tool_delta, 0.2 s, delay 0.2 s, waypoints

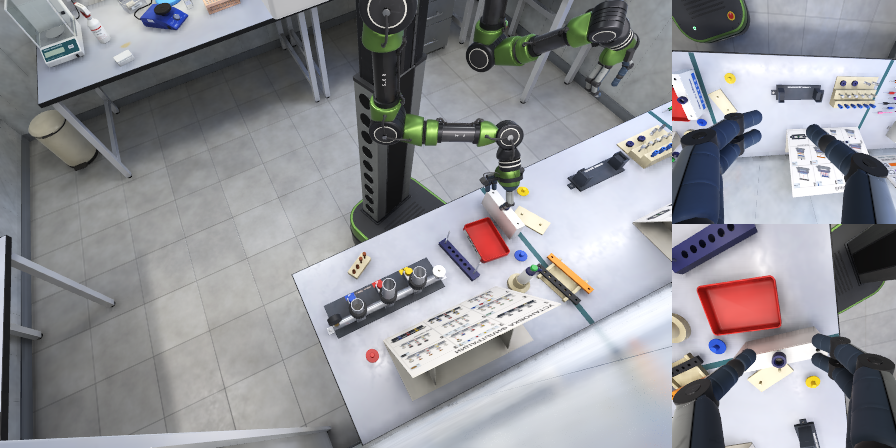R 423 1063 657, -1 100 0, -26 0 97, 61, tips 0 -40 145, 12 38 147, -12 38 146. L 717 832 879, 17 98 -11, 92 -12 36, 48, tips 0 33 145, 12 -32 147, -12 -32 146. Base. Camera 1218, -9 87 48, 99 10 0

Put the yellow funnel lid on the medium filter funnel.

R390542530500500458501t500500500i500499500m500500500 L500500500500500501501t500500500i500500500m500499500 B500500500
